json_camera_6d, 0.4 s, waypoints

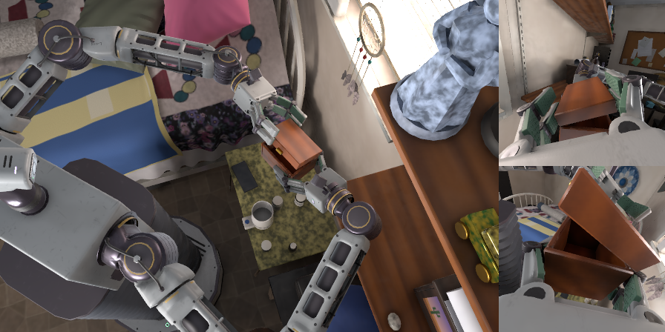R 111 -9 995, -58 -56 59, 78 -59 21, 85. L 86 -90 936, 62 72 -31, -72 38 -58, 85. Camera 1013, -3 -36 -93
{"right": {"position": [0.111, -0.009, 0.995], "rotation": [-0.229, -0.584, -0.779, 0.782, -0.587, 0.210], "gripper": 0.085}, "left": {"position": [0.086, -0.090, 0.936], "rotation": [0.298, -0.581, -0.757, -0.723, 0.381, -0.576], "gripper": 0.085}}

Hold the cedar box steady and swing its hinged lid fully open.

{"right": {"position": [0.110, -0.009, 0.994], "rotation": [-0.236, -0.576, -0.783, 0.775, -0.597, 0.206], "gripper": 0.060}, "left": {"position": [0.098, -0.101, 0.934], "rotation": [0.495, -0.674, -0.548, -0.596, 0.195, -0.779], "gripper": 0.082}}
